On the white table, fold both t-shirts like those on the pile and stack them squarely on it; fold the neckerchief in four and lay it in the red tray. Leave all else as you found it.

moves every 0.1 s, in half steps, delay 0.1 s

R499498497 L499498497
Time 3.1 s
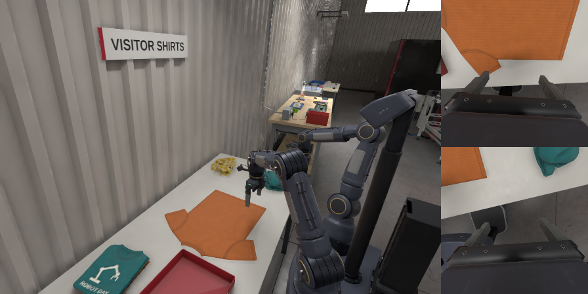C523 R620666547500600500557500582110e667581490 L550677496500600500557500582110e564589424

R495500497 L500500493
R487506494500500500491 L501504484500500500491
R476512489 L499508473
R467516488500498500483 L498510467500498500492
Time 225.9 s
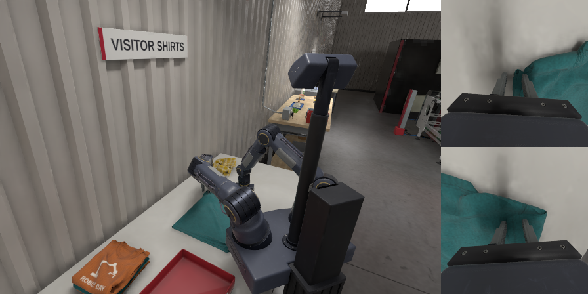C523 R548721549510599498596490475034e564597515 L487722579500600500592500460032e482638504

R503502499
R503502499
hold
R501502498 L502502497
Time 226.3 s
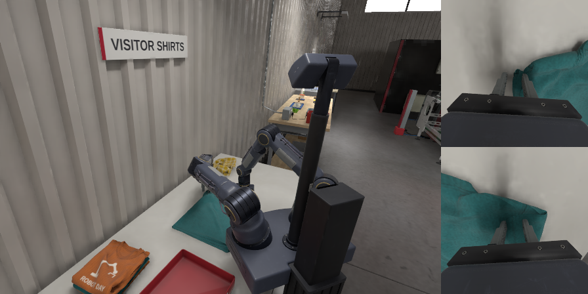C523 R548722549510599498596490475034e564597515 L487722579500600500592500460032e482638504

hold
L501502498
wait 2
R501498498
R503498499500500500495 L503502499499500502495
R504498498 L504502498
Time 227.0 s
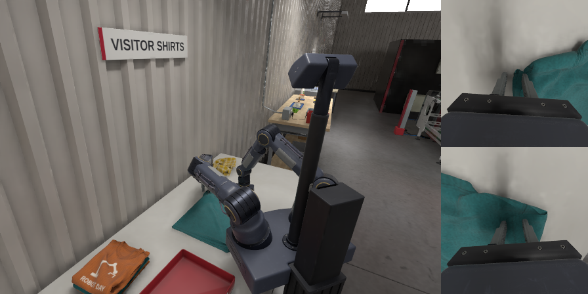C523 R548722549510599498596490475034e564597515 L487722579500600500592500460032e482638504

R507498497500500500490 L505502496500500500491
R507498497 L506502494
R506498499500500500495 L508502496500500500486
R507498497 L507502497
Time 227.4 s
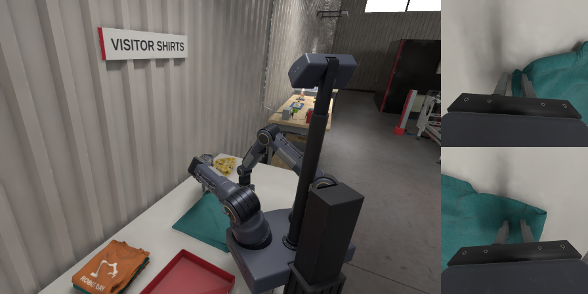C523 R549722549510599498596490475020e565596515 L488722578501600500592499460018e482638504

R507498497500500500495 L507502497502500501496
R507498497 L508502496
R507498497500500500495 L505502496500500500496
R507498497 L507502497
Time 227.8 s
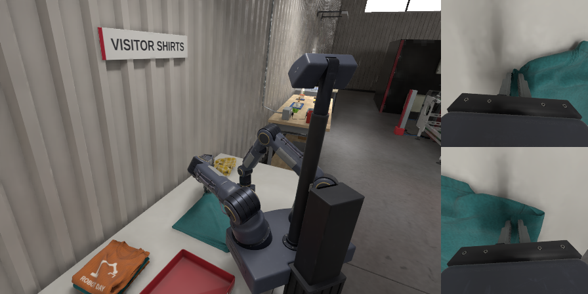C523 R550722548510599498596490475009e565596515 L489722578500600500592500460010e482637504

R506498499500500500497 L507502497500500500497
R506498499 L508502496
R507498497 L506502494502500501495
R507500497 L508502496
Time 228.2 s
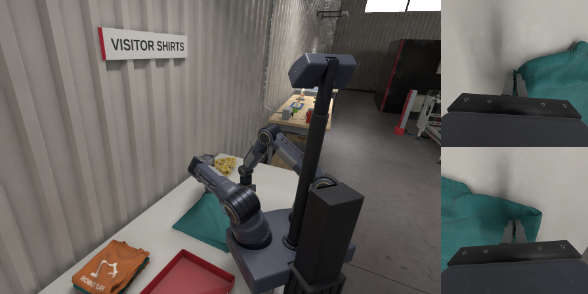C523 R551721548510599497596490475005e566595515 L490722578500600500592500460002e482636504

R507500497
L505502496
R503498499 L505502496
hold
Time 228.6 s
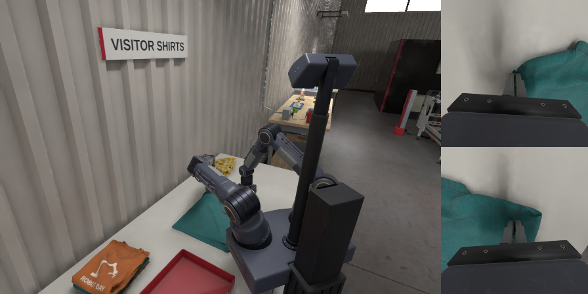C523 R552722548510599497596490475005e566595515 L490722577500600500591500460002e482636504

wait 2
R501496498500502500500
R501492498
R503486499502504501500 L502500497498498499500
R504482498502506501500 L502498497
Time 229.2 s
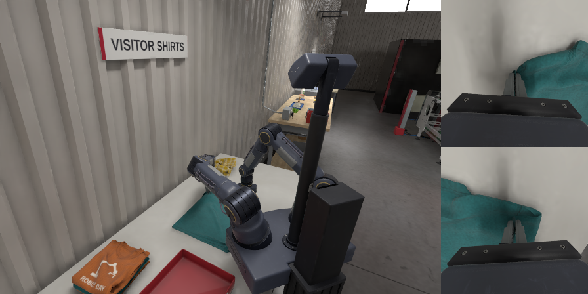C523 R552720548510599497596490474005e566594515 L490722577500600500592500460002e482636504

R504480498501508503500 L501498498500498500500
R505478496501508503500 L501496498
R507476497501508503500 L500494500500496500500
R508474496501510503500 L500492500
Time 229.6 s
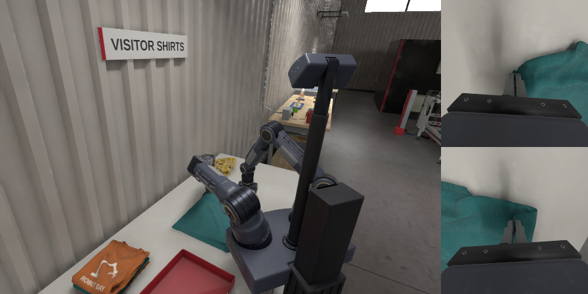C523 R552716548508600498594491468005e569590513 L490721577500600500592500461002e482636504

R509476494501512503500 L500490500500496500500
R510478492501512503500 L499490502
R513480494504512505500 L497490501498496499500
R517482492504514508500 L497490501499494497500
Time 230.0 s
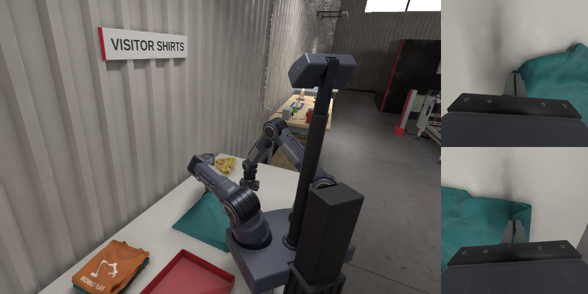C523 R554711547506600498592494460005e572586512 L489720578500600500593499464002e482635504

R519482489506516509500 L497488501499492497500
R523482487505516511500 L497488501499492497500
R526484486505516511500 L499488502499494497500
R526488486506516509500 L499490502499494497500
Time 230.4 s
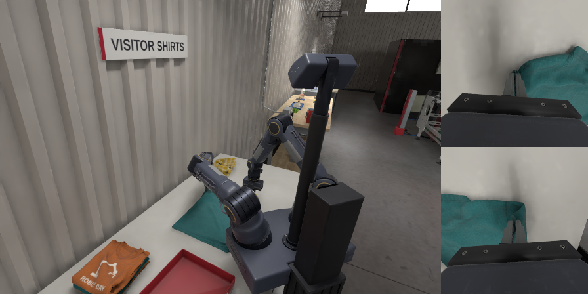C523 R558708545499600501587502450005e578580511 L488718578503600499595497469002e482635504

R524490485506514509500 L497490501499494497500
R524492485506514509500 L494490501499492497500
R525496488506514509500 L493488503498492496500
R525498488506514509500 L493490503498492496500
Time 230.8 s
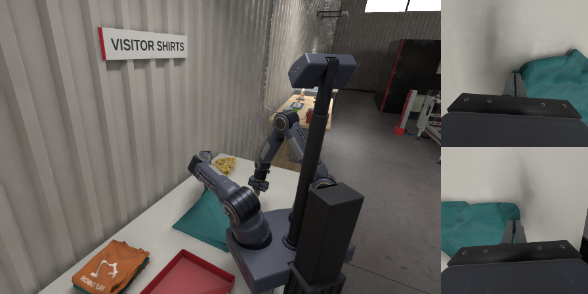C523 R563706542493600506580510441005e583576511 L487716579505600498596495473002e483636505

R523500487504514508500 L493490503499490497500
R522500486506512506500 L492488502501488496500
R523500487506512506500 L491488503501490496500
R523498487507512507500 L489490505499490494500
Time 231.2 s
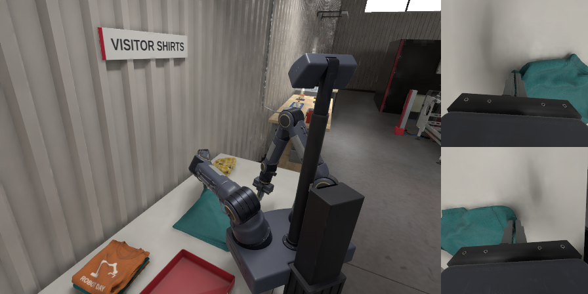C523 R568706540488599511574516435005e589574512 L485714580508600498598491481002e483636505

R522498488507512507500 L491490506498490496500
R519498489506512506500 L491490503499490497500
R519500489506512506500 L492490502499490497500
R518500488506510506500 L491492503501490496500
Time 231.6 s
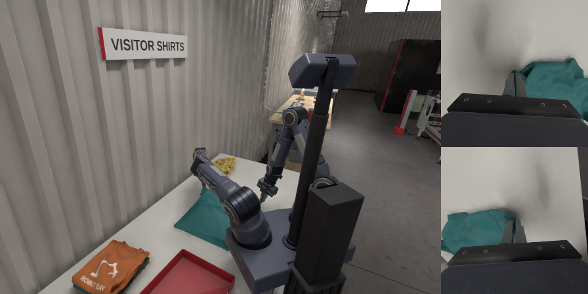C523 R572706537485597517567523429005e594573515 L483712581511599498599488488002e485638506

R518500491504508505500 L492492504501490496500
R517500492503508502500 L493492503501490498500
R517502489505508503500 L493492503501490498500
R515502488505508503500 L491492503499490497500
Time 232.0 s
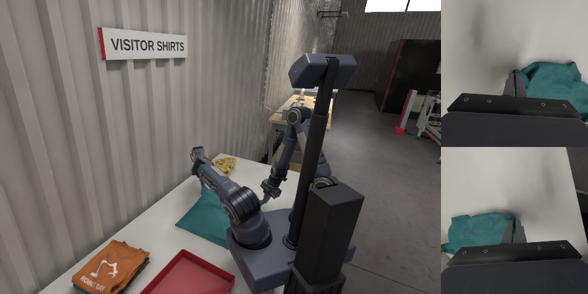C523 R576706536483596521561527426005e598573518 L481711583514599499599486495002e487639507

R516502491505508503500 L493492503499492497500
R513502494505508503500 L493494503499492497500
R512504493503508502500 L492492502501492498500
R510504492502506504500 L494494501501492498500
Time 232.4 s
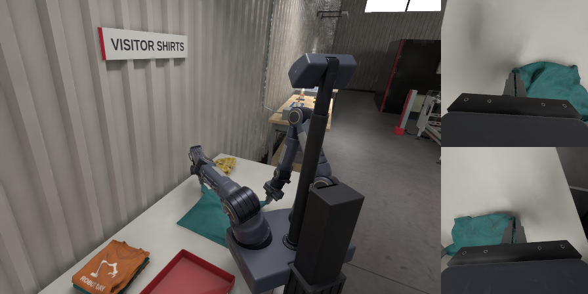C523 R578707534482595526556532423005e600574520 L479710584516599500599484501002e490641509

R509504494502506504500 L494494501500494500500
R508502496503506502500 L498496499498496499500
R507502497 L502496497500496500500
R505500496 L501498496e506504502
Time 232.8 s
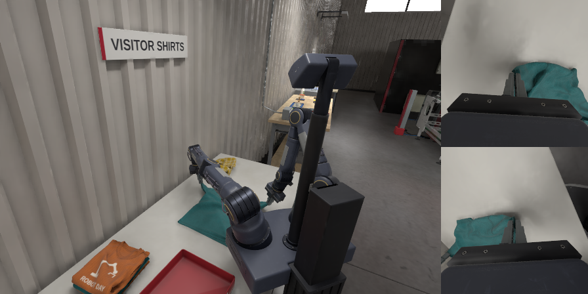C523 R580708533481594528552534422005e602576523 L478709585517599500598483505002e495644511

L499498494500498500500
hold
R501500498
hold
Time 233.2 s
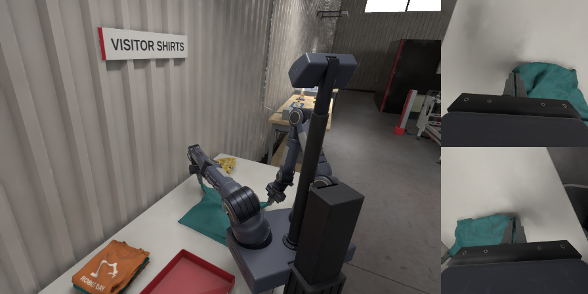C523 R580708533481594528552534422005e602576523 L478709585517599501598483506002e496644511

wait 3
R504498498 L499498497502500501500
R505498496 L496498499502500504500
R508500496 L494498498500500507500
R508500496 L497498498500500507500
R508500496 L498498499500500507500
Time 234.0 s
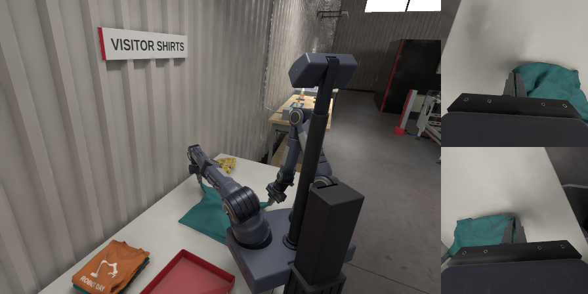C523 R581708533481594529552534422005e603576524 L476709585514599501599486506002e497644512

R506498494 L496496499500500507500
R506498494 L494496498499500509500
R506498494 L496498499499500509500
R508500496 L496498499500500507500
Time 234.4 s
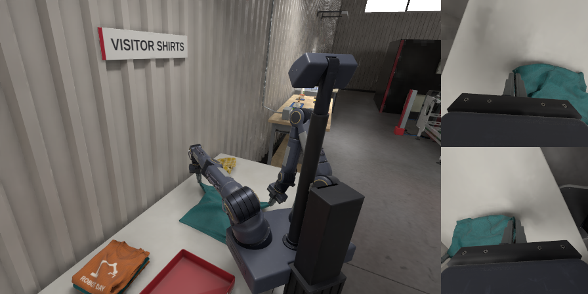C523 R583708532481594529552534422005e604576524 L475709586508600500599492506002e498644512

R508500496 L496498499500500507500
R508498496 L494498498500500507500
R506498494 L495498497500500507500
R506498494 L495498497500500507500
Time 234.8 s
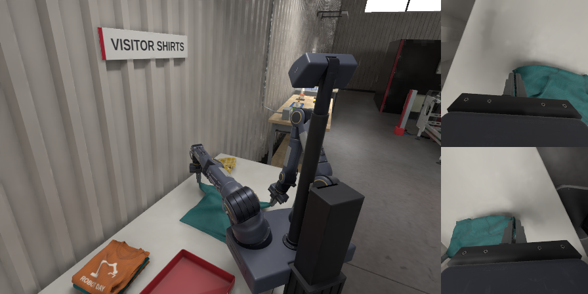C523 R584708531481594528552534422005e605576525 L474709587503600500600497506002e499644513

R508500496 L496498499501500510500
R508500496 L496498499501500510500
R509498494 L497496498500500507500
R507498493 L495498497500500507500
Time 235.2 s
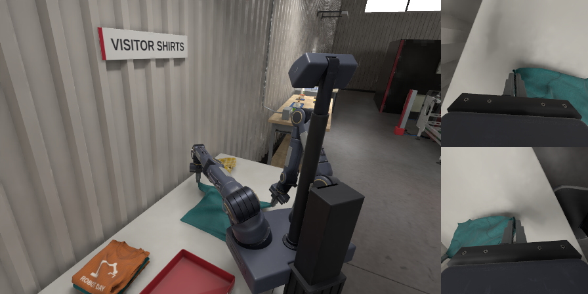C523 R585708531481594528552534422005e606576526 L473709587497600500600503506002e499643513

R506498494 L497498498500500507500
R504500498 L498498499
L499498497
hold
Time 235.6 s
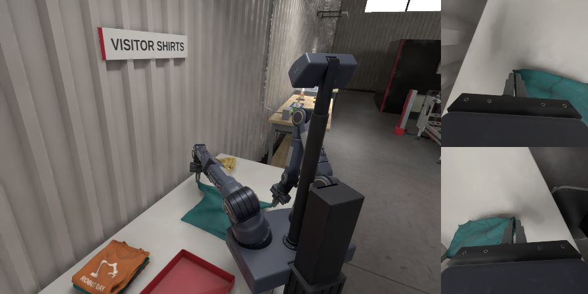C523 R586708530481594528552534422005e607576526 L472709588494600500600506506002e500644513

hold
hold
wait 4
Re488498492
Re467494481
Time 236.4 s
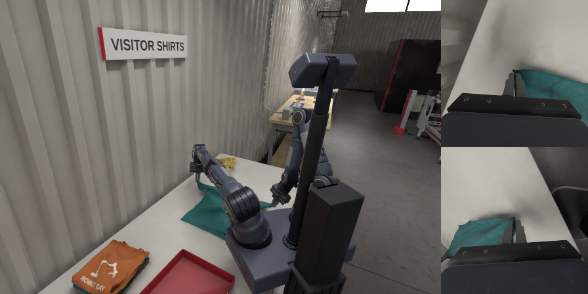C523 R586708530481594528552534422005e606576525 L472709588494600500600506506002e500644513

Re449494471
R501498498500502500500e443496470
Re444498468
Re444500468
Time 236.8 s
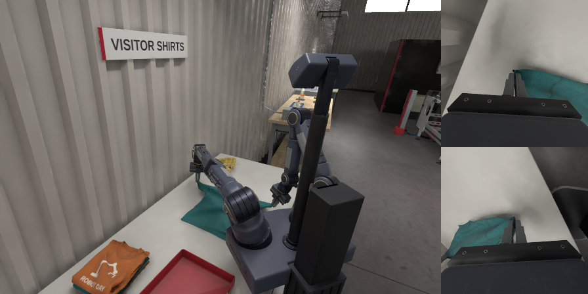C523 R586708530481594529551534421005e595575519 L472709588494600500600506506002e501644513

Re444504468
Re444506465
Re442510464
Re443514462
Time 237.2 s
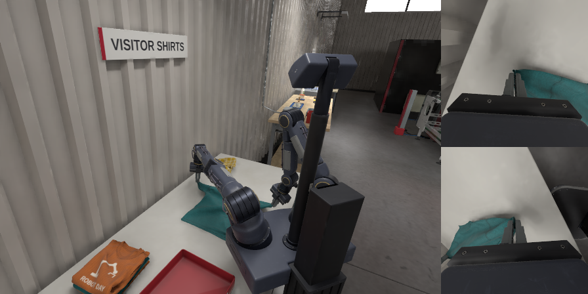C523 R586708530481594528551534421005e583576511 L472709588494600500600506506002e501644513

R501494496 L501494496
R501490496e495494482 L500488493
R500484493 L500480493499500502500
R499478490 L499476490
